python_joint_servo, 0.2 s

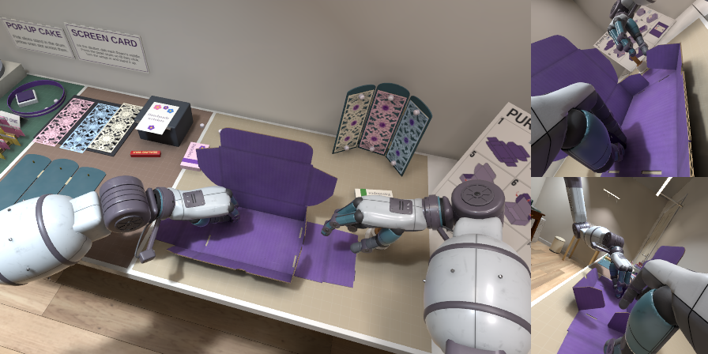R joints 49 44 -17 65 111 -98 -88, 653 -397 83, -7 47 -88, 2 88 47, 35, tips 21 20 153, 22 96 155, 8 54 93. L joints 46 22 -53 100 29 -39 -7, 671 -138 22, 39 -23 -89, -44 81 -40, 0, tips 16 -51 151, 26 -68 156, 9 -56 78. Torso joints 513. Base. Camera 236 -320 745, 62 14 -77, 26 -97 3
right.servo_j([0.848, 0.765, -0.298, 1.140, 1.943, -1.716, -1.535])
right.gripper.move(0.035)
right.move_thumb(0.021, 0.020, 0.153)
right.move_index(0.022, 0.096, 0.155)
right.move_middle(0.008, 0.054, 0.093)
left.servo_j([0.807, 0.376, -0.923, 1.752, 0.505, -0.674, -0.115])
left.gripper.move(0.000)
left.move_thumb(0.016, -0.051, 0.151)
left.move_index(0.026, -0.068, 0.156)
left.move_middle(0.009, -0.056, 0.078)
torso.move(0.513)
base.move(0.000, 0.000, 0.000)

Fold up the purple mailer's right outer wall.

right.servo_j([0.914, 0.737, -0.324, 0.964, 1.929, -1.792, -1.601])
right.move_thumb(0.022, 0.020, 0.153)
left.servo_j([0.813, 0.378, -0.935, 1.722, 0.534, -0.646, -0.132])
left.move_thumb(0.023, -0.062, 0.147)
left.move_index(0.028, -0.050, 0.149)
